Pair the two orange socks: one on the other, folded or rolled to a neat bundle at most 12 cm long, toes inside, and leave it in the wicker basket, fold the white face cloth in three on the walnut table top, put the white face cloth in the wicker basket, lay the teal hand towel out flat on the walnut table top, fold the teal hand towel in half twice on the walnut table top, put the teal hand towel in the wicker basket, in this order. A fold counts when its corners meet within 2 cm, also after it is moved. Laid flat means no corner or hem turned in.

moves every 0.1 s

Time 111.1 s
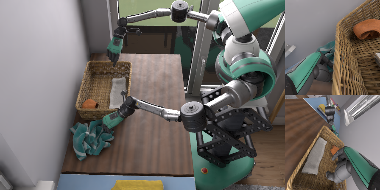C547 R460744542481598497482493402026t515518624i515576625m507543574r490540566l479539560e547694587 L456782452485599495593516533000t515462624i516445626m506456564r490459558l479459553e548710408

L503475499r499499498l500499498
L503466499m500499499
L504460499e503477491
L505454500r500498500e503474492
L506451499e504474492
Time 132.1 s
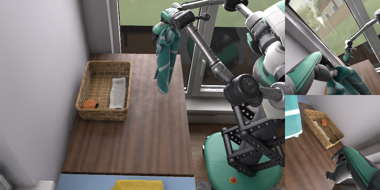C547 R522737577500600500406500466026t515518624i515576625m507543574r490540566l479539560e623684603 L532668512490591540521541411000t519461624i516445626m506455563r490457556l478458551e586677412

hold
hold
hold
hold
hold
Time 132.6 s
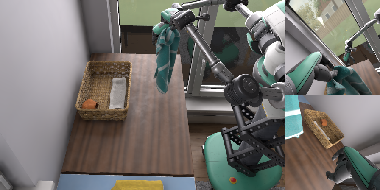C547 R522737577500600500406500466026t515518624i515576625m507543574r490540566l479539560e623684603 L532668512490591540521541411000t519461624i516445626m506455563r490457556l478458551e586677412

hold
hold
hold
L499506496
L499513494499501499500
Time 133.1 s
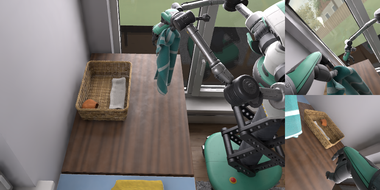C547 R522737577500600500406500466026t515518624i515576625m507543574r490540566l479539560e623684603 L532669511490591539521541411000t519461624i516445626m506455563r490457556l478458551e586678411

L498523491498501499500
L497531488497500499500
L497538483496500499500
L498540478496501498500e503508486
L498539473496500498500
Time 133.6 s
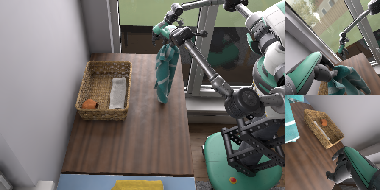C547 R522737577500600500406500466026t515518624i515576625m507543574r490540566l479539560e623684603 L532687503492594534522535409000t519461624i516445626m506455563r490457556l478458551e587685403

R499501498 L498537469496500498500
L497533465496500499500
L497531462496499499500
L497530461496499499500
L498531461496499499500e511504481
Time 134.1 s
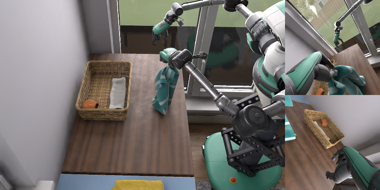C547 R523737577500600500406500466026t515518624i515576625m507543574r490540566l479539560e623685603 L531704483493596527524528407000t519462624i516446626m506455563r490457556l478458551e592694389

L497531461497498498500e512502481
L497530460497497498500
L496530460496495498500
L496528460496494498500
L496528460497493498500
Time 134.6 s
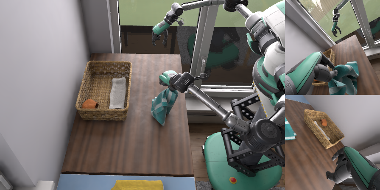C547 R522737577500600500406500466026t515518624i515576625m507543574r490540566l479539560e623685603 L531719462494598521532522408000t518462624i516446626m506455563r490457556l478458551e601699377

L495528459497491498500
L495529459496491498500
L495528459496491498500e518498485
L495528460496491498500e518497486
L495528460497491498500
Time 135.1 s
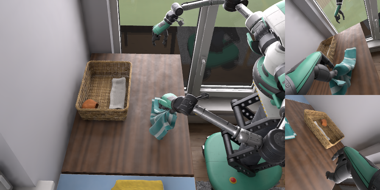C547 R522737577500600500406500466026t515518624i515576625m507543574r490540566l479539560e623684603 L529733441493599513549515414000t518462624i516446626m506455563r490457556l478458551e612701368

L496529459497491498500
L495528459497491498500
L495525464497492498500
L496522470497493499500
L497517477497495499500
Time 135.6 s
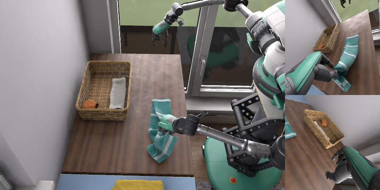C547 R522737577500600500406500466026t515518624i515576625m507543574r490540566l479539560e623684603 L528746422494600508561510422000t518462624i516446626m506455563r490457556l478458551e619704364

L497511485498497499500
L497506492
hold
L498502498
hold
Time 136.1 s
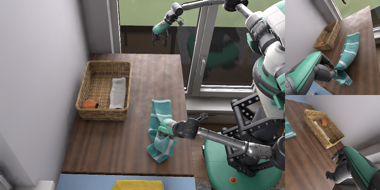C547 R522737577500600500406500466026t515518624i515576625m507543574r490540566l479539560e623684603 L528748420495600506563508423000t518462624i516446626m506455563r490457556l478458551e620704363

hold
hold
hold
hold
hold
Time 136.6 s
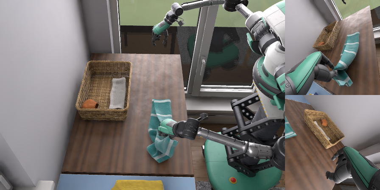C547 R522737577500600500406500466026t515518624i515576625m507543574r490540566l479539560e623684603 L528748420495600506563508423000t518462624i516446626m506455563r490457556l478458551e620704363

hold
hold
hold
hold
hold
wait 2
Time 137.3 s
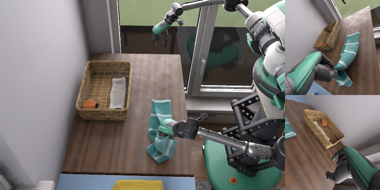C547 R522737577500600500406500466026t515518624i515576625m507543574r490540566l479539560e623684603 L528748420495600506563508423000t518462624i516446626m506455563r490457556l478458551e620704363

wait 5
R498502497501500499500
R497505493503500498500
R494508486505499497500
R492511478507498496500e494507499
R490515472509498496500e490512497 Le502499499
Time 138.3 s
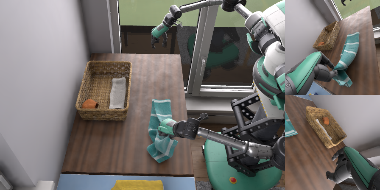C547 R521740572504600507406506465026t515518624i515576625m507543574r490540566l479539560e618684600 L528748420495600506563508423000t518462624i516446626m506455563r490457556l478458551e620704363

R488519465510499496500e486515494 Le501494499
R487520457510499497500e482515490
R488524449510499498500e479522487
R488524442508500500500e479528485
R489526438506502502500e482533484
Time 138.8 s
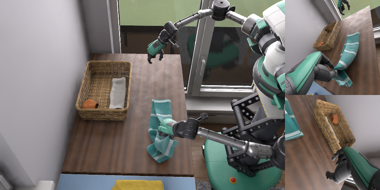C547 R516750549508597524407516466026t515518624i515576625m507543574r490540566l479539560e602694588 L528748420495600506563508423000t518462624i516446626m506455563r490457556l478458551e620703363

R491526435503504504500e485538482
R495524434500506506500e489541482
R498522437496509506500e495544482
R500519442493511506500e500545483
R501516450492513506500e505543484
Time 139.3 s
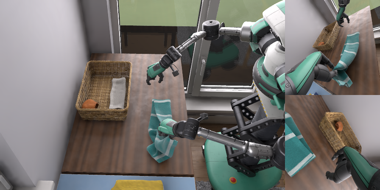C547 R515762515503598520402507479026t515518624i515576625m507543574r490540566l479539560e593716570 L528747419495600506563508423000t518462624i516446626m506455563r490457556l478458551e620703363

R503515458491514505500e508541486
R503512466491514504500e512537489
R503511475492514502500e513532493
R502510482493513501500e513526497
R502509488494510501500e513520502
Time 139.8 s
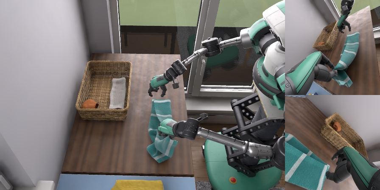C547 R518768499501600504400501504026t515518624i515576625m507543574r490540566l479539560e595734557 L528748420495600506563508423000t518462624i516446626m506455563r490457556l478458551e620704363

R500505493496506501500e512513507
R499503496
hold
hold
hold
hold
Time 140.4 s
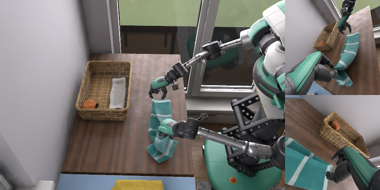C547 R519769497500600500400500510026t515518624i515576625m507543574r490540566l479539560e596737554 L528748420495600506563508423000t518462624i516446626m506455563r490457556l478458551e620703363

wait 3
R498503498t500502500i501498500l500500499 L496498499500499500500
Rt500511499i501489499m500500498r500500498l500501498 L494494499500497500500
R498504498t500501500i500499500m499500500r500501500l500501500 L491487501500495499500
R498504498t501511498i501490498m500500498r500501498l500500499 L489482501500494499500
R498504498t500496501i500504501m500500501r500500501l500500501 L487478501500493499500
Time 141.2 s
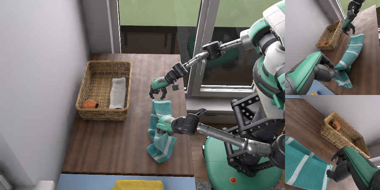C547 R519769497500600500400500510018t515524624i515570625m506543573r490541565l479539559e596737554 L525742420495600506568508427000t518462624i516446626m506455563r490457556l478458551e619702364

R498504497 L486477501499492499500
R498504497500501500500i499506501 L486476502499492499500
R498504497 L487477502499492499500
R498504497 L487478502500493499500
R498504497 L487480501500493500500
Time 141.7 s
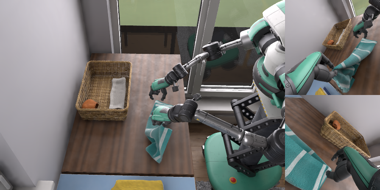C547 R519770496500600500401500510023t515521625i515573625m507543574r490540566l478539560e596737554 L519728422496600504578506437000t518462624i516446626m506455563r490457556l478458551e613698367

L490485500499495500500
L493490500499497500500
L496496500
hold
hold
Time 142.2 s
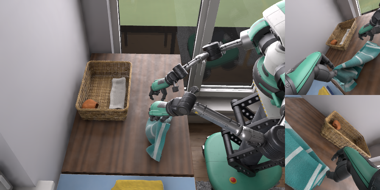C547 R519771496500600500401500510023t515521625i515574625m507543574r490540566l478539560e596738553 L517723422495600503581506442000t517462624i516446626m506455563r490457556l478458551e611697369

hold
R497503499
hold
hold
R498502498
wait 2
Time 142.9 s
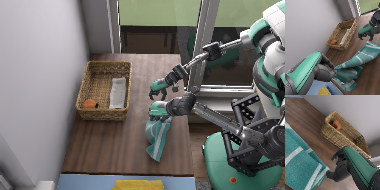C547 R519771495500600500401500510023t515521625i515574625m507543574r490540566l478539560e596738553 L517723422495600503581506441000t517462624i516446626m506455563r490457556l478458551e611697369

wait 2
R498502498500500499500
R499503493500499497500 L498502498501500499500
R499505487499498495500
R500507479499497493500
R500508475499497491500
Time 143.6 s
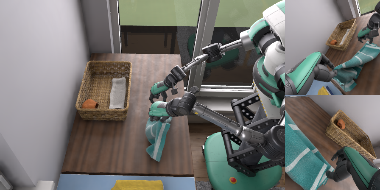C547 R520772489508600499401508507023t515521625i515574625m507543574r490540566l478539560e595737549 L517723422496600504581506442000t517462624i516446626m506455563r490457556l478458551e611697369

R500512478499497492500
R499515485499498495500
R499518492
R499518497
R500514498
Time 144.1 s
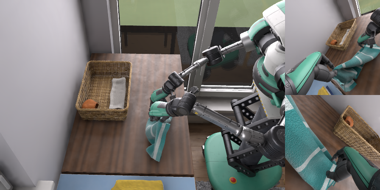C547 R521780484515599499401515504023t515521625i515574625m507543574r490540566l478539560e594737542 L517723422496600504581506442000t517462624i516446626m506455563r490457556l478458551e611697369

R499509498
hold
hold
hold
R498503499
hold
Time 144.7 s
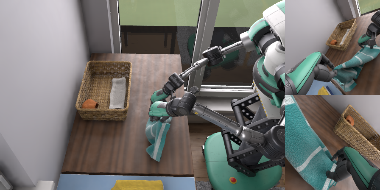C547 R521781484514599499401514504023t515521625i515574625m507543574r490540566l478539560e595738542 L517723422496600504581506442000t517462624i516446626m506455563r490457556l478458551e611697369

R499503498t500507500i500496500
R500502498
R502503498i500496500
R502503498t500505500i500496500
R502503499t500505500i500496500
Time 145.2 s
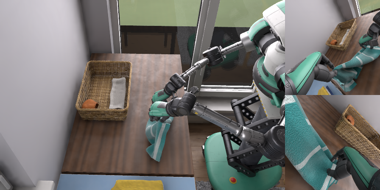C547 R523781484514599499401514504012t515528625i515569625m507543574r490540566l478539560e596739543 L517723422496600504581506442000t517462624i516446626m506455563r490457556l478458551e611697369

R502503499t500505500i500496500
R503503498t500505500i500496500
R503503498t500505500i500496500
R501503498t499505500i500495500
Rt499505500i500495500
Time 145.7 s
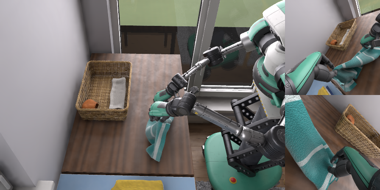C547 R525781484514599499401514505002t515536625i515563625m507543574r490540566l478539560e597740544 L517723422496600504581506442000t517462624i516446626m506455563r490457556l478458551e611697369

Rt499505500i500495500
Rt500506500i501495500
Rt500506500i500495500
R498502499t501507499i501494500
Rt500507499i501493500
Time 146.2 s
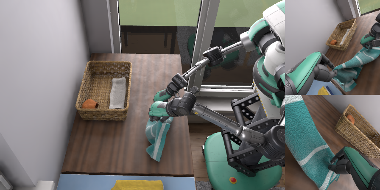C547 R525781484514599499401514504000t515540626i516559627m507543574r490540566l478539560e597740544 L517723422496600504581506442000t517462624i516446626m506455563r490457556l478458551e611697369

Ri501492499
Rt501510497i502489497
Rt502521493i504479492m500500497r500500497l501500498
Rt503530488i505470487
Rt502531488m500500497r500500497l501500497
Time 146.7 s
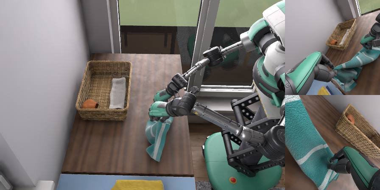C547 R525781484514599499401514505000t517541626i519558627m507543572r490540564l479539558e597740545 L517723422496600504581506442000t517462624i516446626m506455563r490457556l478458551e611697369

Rt500530488m500500497r500500497l501500497
Rm500500497r500500497
Rm500500497r500500497l500500498
Rm500500497r500500497l500500498
Rm500500497l500500498
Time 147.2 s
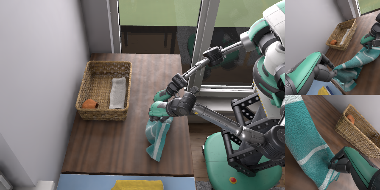C547 R525781484514599499401514504000t515542626i517558627m507544567r490540560l479539554e597740545 L517723422496600504581506442000t517462624i516446626m506455563r490457556l478458551e611697369

R497504498m500500497r500501497l500501498
Rm500500497l500501498
hold
Rm500501498r500501499l500501498 L497501499
hold
R498501501m500501499r500501499l500501499 L499502500500499500500e501492499
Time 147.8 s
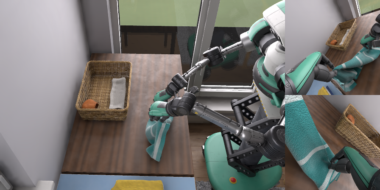C547 R525782484514599499401514504000t515542626i517558627m507545563r490541557l478541551e597740544 L517723422496600504581506442000t517462624i516446626m506455563r490457556l478458551e611697369

R500495505500498500500r500501499 L501503503
R503487512500496501500e506500534 L505504507500498499500
R507477520500495502500r499502499 L510504513500497499500
R510470527500493502500 L514505518499496499500
R512466530500491502500 L516506520499496499500
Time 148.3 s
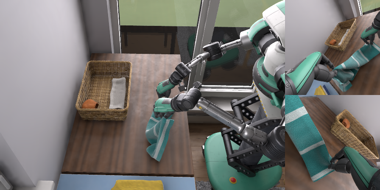C547 R529770495511599500401511495000t515542626i517558627m507545563r490543556l478542551e598739556 L523725429496600502584504446000t517462624i516446626m506455563r490457556l478458551e613696367

R512464531500491502500 L516506520500496499500
R512463532499491502500 L516506520500495499500
R511463532499491502500 L517506520499495498500
R512463532500491502500 L517506520499496498500
R512463532500491502500 L517507521500496498500
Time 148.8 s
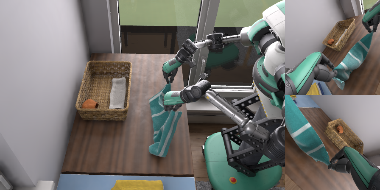C547 R536749513505600501402505479000t516542626i517559627m507545563r490543556l478542551e603734574 L533727440498600501589502454000t517462624i516446626m506455563r490457556l478458551e614696366

R512463532500491502500e525481544 L516507521500495499500
R512463531500491502500 L517505520500495499500
R513463529499492502500 L519503518499496498500
R518465525499492501500 L522499515499498497500e491489507
R525467518500492499500 L527491508499501497500
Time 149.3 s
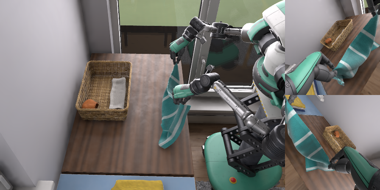C547 R546730529501600501407501464000t516542626i517559627m507545563r490543556l478542551e610725589 L544727451501600500591499460000t517462624i516446626m506455563r490457556l478458551e613694367

R531469510501493497500 L533483502499503496500
R536470504502494496500 L538476497498505496500
R538472502502494495500 L540474494498506495500
R537474501501494495500e523480521 L539474494498506495500
R532477500501495495500e526476524 L533478495499505495500
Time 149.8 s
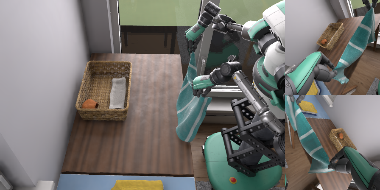C547 R566714532506600504412507453000t516542626i517559627m507545563r490543556l478542551e614717595 L565714450506600496588492452000t517462624i516446626m506455563r490457556l478458551e620690363

R523483499501497496500e525479521 L524484495499504496500
R513490498500498497500e524485518 L514491496
R503496498e523491515 L504496497
Re522496514 L499500499500501499500
hold
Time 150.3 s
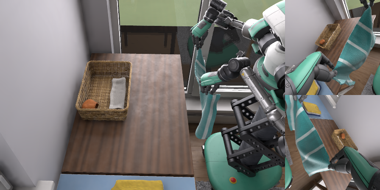C547 R572710533509599505413510451000t516542626i517559627m507545563r490543556l478542551e615711598 L571710449509599494586490450000t517462624i516446626m506455563r490457556l478458551e623689362

R497501498500500499500
hold
hold
hold
hold
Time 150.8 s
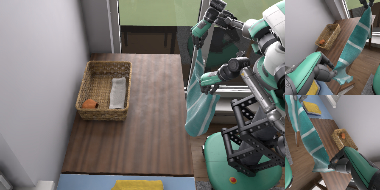C547 R572710533509599506413511451000t516542626i517559627m507545563r490543556l478542551e615711598 L571710449509599494586490450000t517462624i516446626m506455563r490457556l478458551e623689362

R497500498
hold
hold
hold
hold
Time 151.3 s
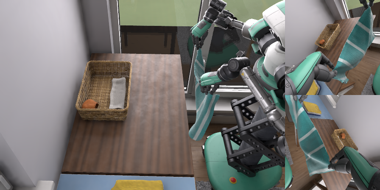C547 R572710533509599506413511451000t516542626i517559627m507545563r490543556l478542551e615711598 L571710449509599494586490450000t517462624i516446626m506455563r490457556l478458551e623689362

hold
hold
hold
hold
hold
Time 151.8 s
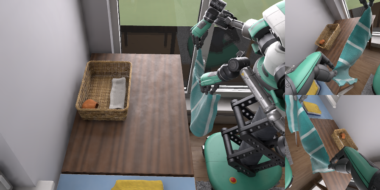C547 R572710533509599506413511451000t516542626i517559627m507545563r490543556l478542551e615711598 L571710449509599494586490450000t517462624i516446626m506455563r490457556l478458551e623689362

hold
hold
hold
hold
hold
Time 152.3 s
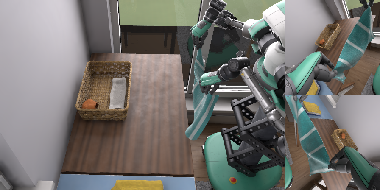C547 R572710533509599506413511451000t516542626i517559627m507545563r490543556l478542551e615711598 L571710449509599494586490450000t517462624i516446626m506455563r490457556l478458551e623689362

hold
hold
hold
hold
hold
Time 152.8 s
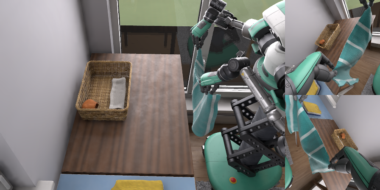C547 R572710533509599506413511451000t516542626i517559627m507545563r490543556l478542551e615711598 L571710449509599494586490450000t517462624i516446626m506455563r490457556l478458551e623689362

hold
hold
hold
hold
hold
